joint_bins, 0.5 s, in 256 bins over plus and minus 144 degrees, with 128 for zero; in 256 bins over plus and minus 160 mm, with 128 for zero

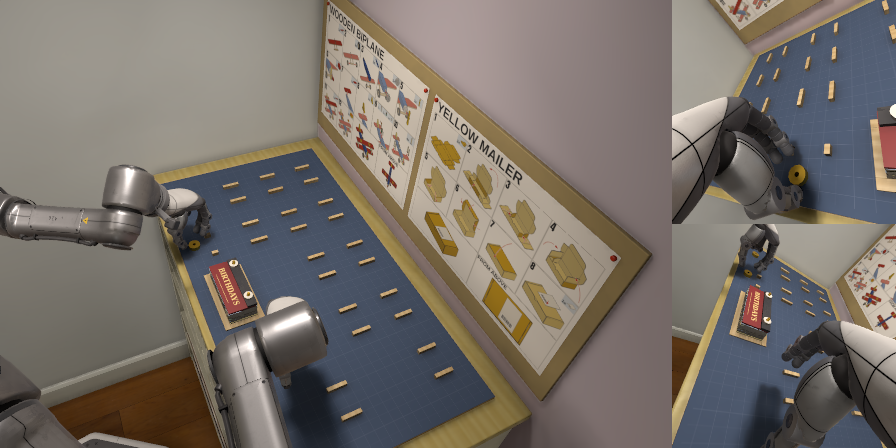R joints 32 65 -68 131 39 -42 20, 461 -173 107, 1 0 -100, 50 86 0, 100, tips 9 -7 134, 25 109 135, 7 110 135, -11 44 71. L joints 1 24 -43 120 -17 -92 71, 462 200 46, 0 0 -100, -90 -43 0, 35, tips 14 -25 134, 25 -76 135, 7 -76 135, -10 -43 71. Torso joints 898. Base. Camera 223 -576 868, 45 55 -70, 81 -58 7

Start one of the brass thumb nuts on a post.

128 128 128 128 128 128 128 149 130 142 128 128 114 128 128 114 128 128 128 128 128 128 128 126 127 131 129 87 128 128 128 128 128 128 128 128 128 128 128 128 128 128 128 128
